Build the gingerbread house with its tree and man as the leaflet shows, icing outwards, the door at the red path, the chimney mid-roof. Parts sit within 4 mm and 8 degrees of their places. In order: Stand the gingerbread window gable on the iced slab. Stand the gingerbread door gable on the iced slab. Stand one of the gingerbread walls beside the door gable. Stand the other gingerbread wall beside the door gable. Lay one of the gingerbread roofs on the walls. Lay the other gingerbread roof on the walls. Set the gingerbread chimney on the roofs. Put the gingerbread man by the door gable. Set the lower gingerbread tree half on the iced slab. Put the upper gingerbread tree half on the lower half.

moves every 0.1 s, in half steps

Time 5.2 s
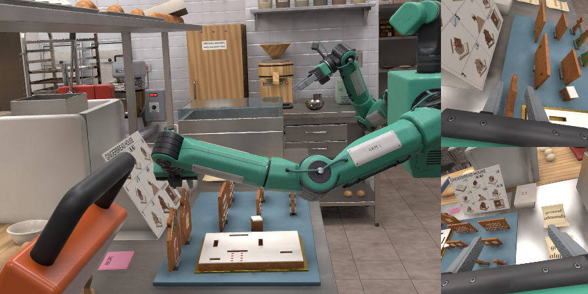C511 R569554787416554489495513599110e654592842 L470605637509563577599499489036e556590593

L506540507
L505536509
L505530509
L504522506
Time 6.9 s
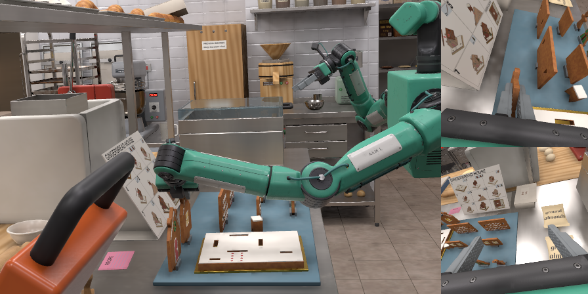C511 R568554787416554489495513599110e654592842 L470611640509563577599499489009e557595593

L503468499e495490511
L503468499e493484506
L503472499e494484504
L503480497
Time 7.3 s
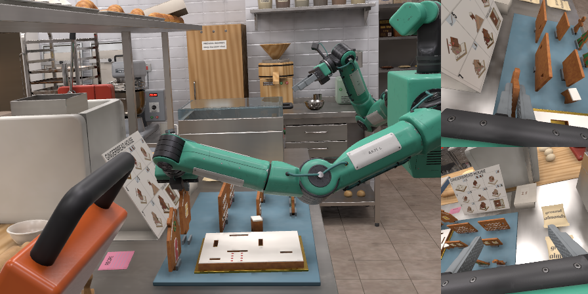C511 R568554787416554489495513599110e654592842 L470606640509563577599499489009e556593594

L503490499
L503494499
hold
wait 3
L505498498
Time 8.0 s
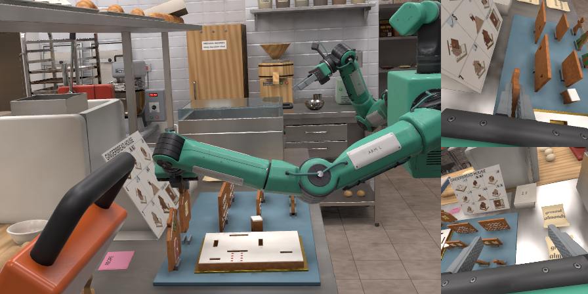C511 R568554787416554489495513599110e654592842 L470605640509563577599499489009e556592594

L506496496
L505496498
hold
hold
hold
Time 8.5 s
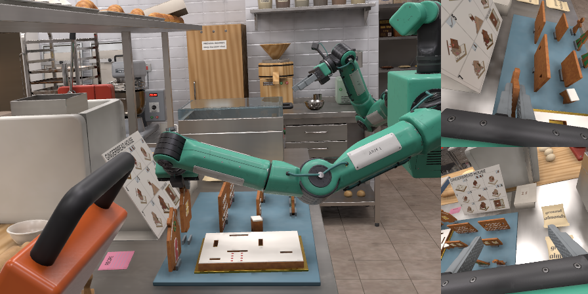C511 R568554787416554489495513599110e654592842 L471605640509563577599499489009e556593594

L508486497500494500500
L514472498500486500500
L520458496502478501500
L523448497502472501500
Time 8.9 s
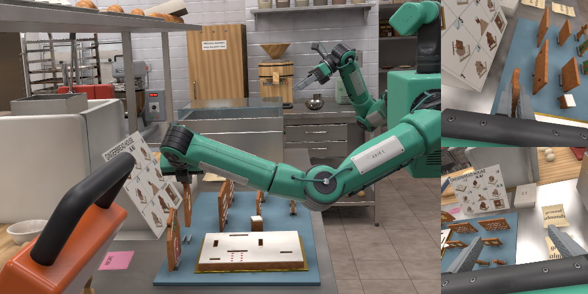C511 R568554787416554489495513599110e654592842 L473600639501563578600499500009e559597589

L526442496502468501500
L527442494502466501500
L527448494502464501500
L527454494500464500500e523522478
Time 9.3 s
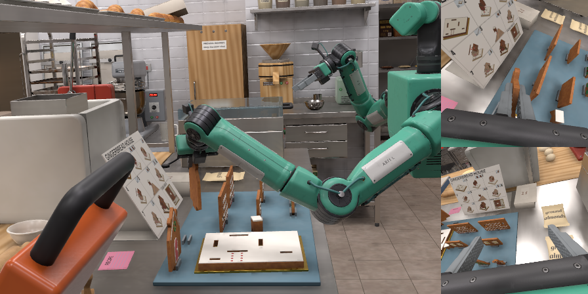C511 R569554787416554489495513599110e654592842 L478588639480563575597500526009e566603581

L527460493500464500500
L527468493502464501500
L527476493502464501500
L528482491500464500500
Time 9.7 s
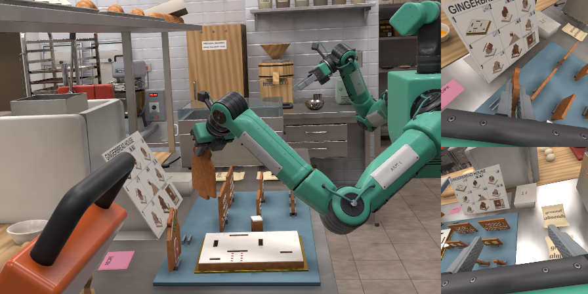C511 R568554787416554489495513599110e654592842 L483581637459563566585500552009e571607575

L528490491500464500500
L528496491500462500500
L528502491501464498500e521520492
L528508491500464500500e520522496
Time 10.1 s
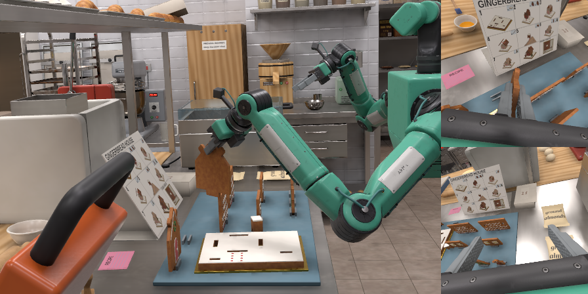C511 R569554787416554489495513599110e654592842 L489580635443563552567500574009e576611571

L529514489500464500500e520522494
L531520490500464500500
L532526488500464500500
L532532488500462500500
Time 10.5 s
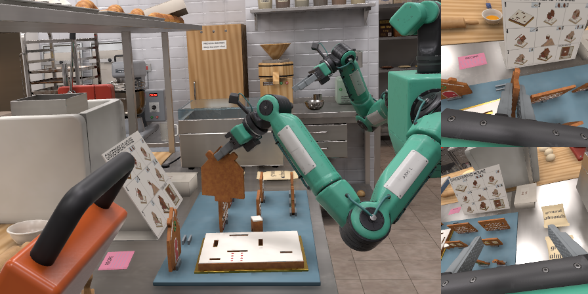C511 R568554787416554489495513599110e654592842 L496585633430563534543500590009e582616569

L532540488500462500500
L531546490500464500500
L529544489501468498500
L526540492501472498500e519516497
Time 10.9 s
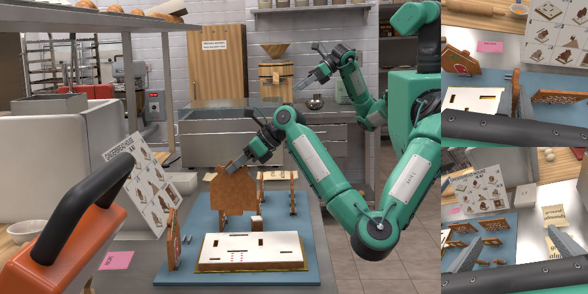C511 R568554787416554489495513599110e654592842 L502595631424563513517500599009e587622570

L518540493500480500500e518502484
L513538495500488500500e518504484
L508532497
L503522499500498500500
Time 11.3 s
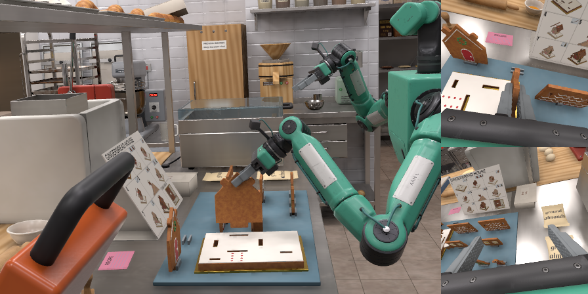C511 R569554787416554489495513599110e654592842 L505603630423564505507500600009e591623567

L501510498
L503502499
hold
hold
hold
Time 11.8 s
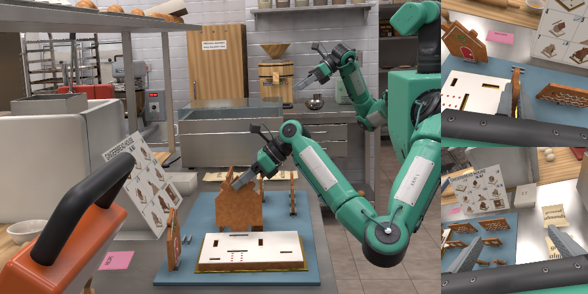C511 R568554787416554489495513599110e654592842 L505605630423564505506500600009e592624567

L501502498
L501506498
L502506496
L500506496
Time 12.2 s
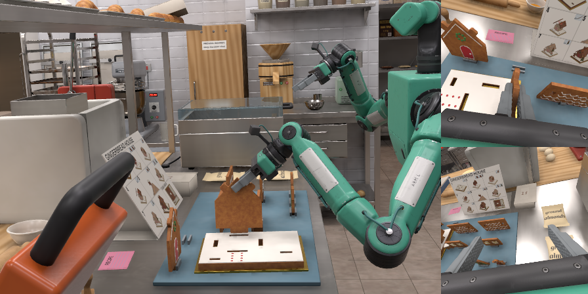C511 R568554787416554489495513599110e654592842 L504606630423564505506500600009e593625567

L499506497
L501508498
L503508499
L503508499
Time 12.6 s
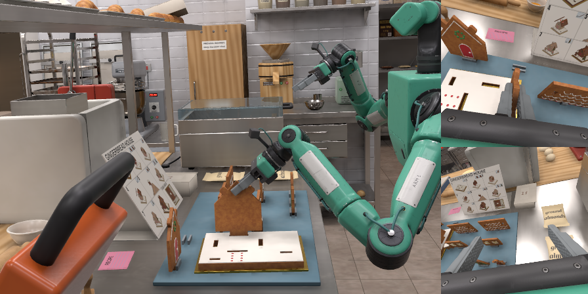C511 R568554787416554489495513599110e654592842 L504608630423564505506500600009e594625566

L503508499
L501506498
L501506498
L503506499
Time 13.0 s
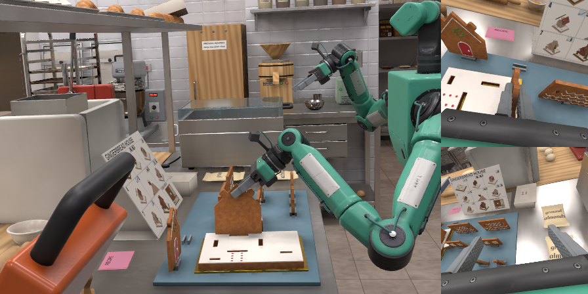C511 R568554787416554489495513599110e654592842 L504611629423564505506500600009e595626566

L503506497
L503504497
L503502499
hold
hold
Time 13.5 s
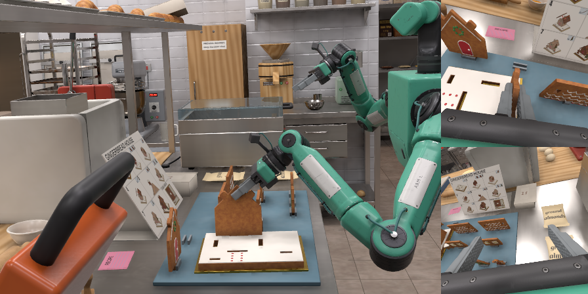C511 R569554787416554489495513599110e654592842 L504611629423564504506500600009e596626566

L503500499502500501515
hold
hold
hold
L505492498
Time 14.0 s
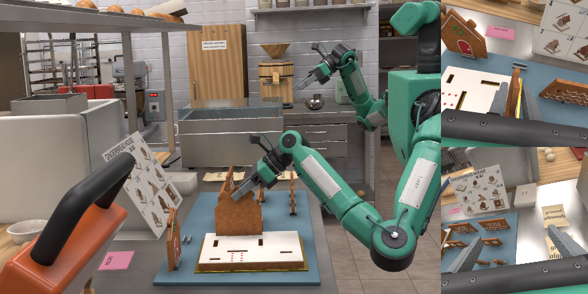C511 R568554787416554489495513599110e654592842 L504612629423563505506500600024e596627566

L512480499
L517464497
L522448495500498500500
L513442490500492500500e468470499
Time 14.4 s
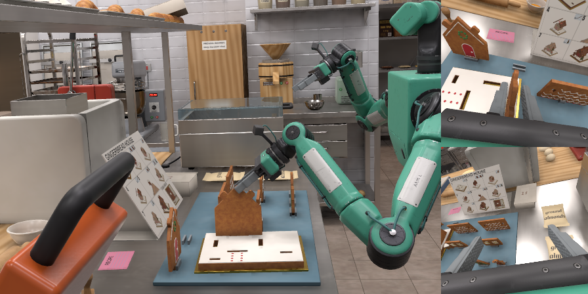C511 R569554787416554489495513599110e654592842 L507604629423563504505499600024e594624566

L492448483499480502500e456450491
L474460475499472502500e453438488
L466476469499466502500e457440489
L464488468501464503512e461446494
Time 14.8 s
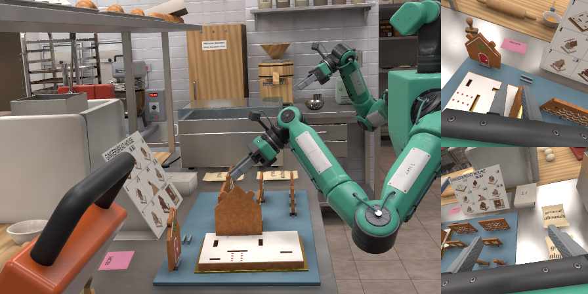C511 R568554787416554489495513599110e654592842 L502596624423562488485500599024e584612563

L462492468500464504500e466452498
L462494468498464504500e464450502
L464498468499462502500e463448505
L464498468499462502500e465452510
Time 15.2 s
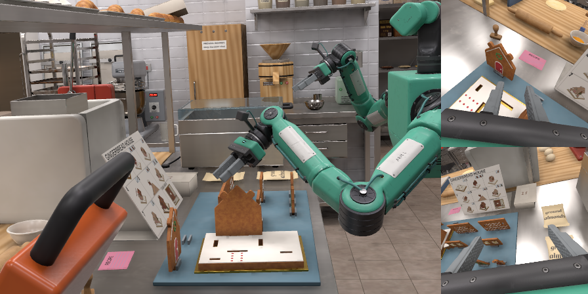C511 R569554787416554489495513599110e654592842 L493595617428560466458500591036e576601563

L466496469498464504500e466452513
L466496469498464504500e465450515
L466498469499464502500e465450519
L466498469499464502500e465450524
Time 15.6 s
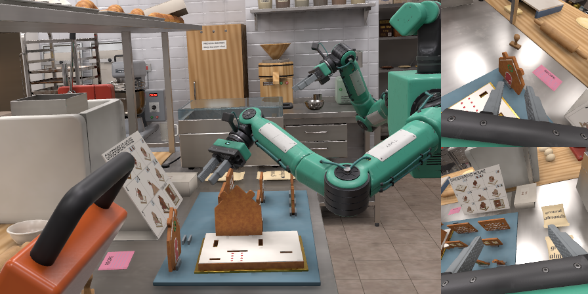C511 R568554787416554489495513599110e654592842 L485595610439558446434500575036e569590567

L467500470497464501500e465452528
L467500470497464501500e466454533
L467500470498464504500e467454535
L469502471499464502500e466456542
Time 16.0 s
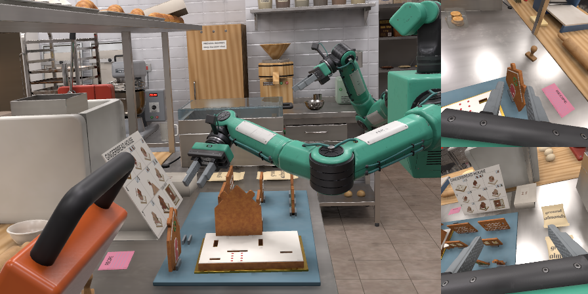C511 R568554787416554489495513599110e654592842 L477595604456556430415501553036e562579573

L469504471497464501500e469458545
L468506473497464501500e467458553
L468508473497464501500e469460559
L472506474497468501500e470464561
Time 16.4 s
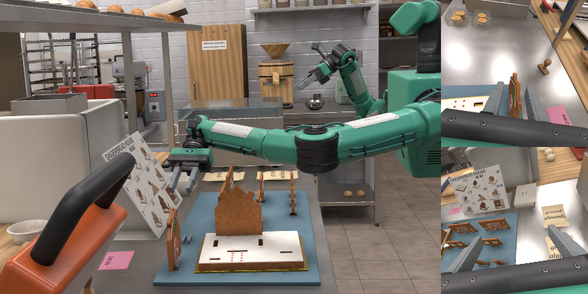C511 R568554787416554489495513599110e654592842 L469597598478554419404501527036e555570584

L477506479497472501500e474476563
L484510486500480500500e481484553
L493518492500490500500e490488533
L498518495e494496517
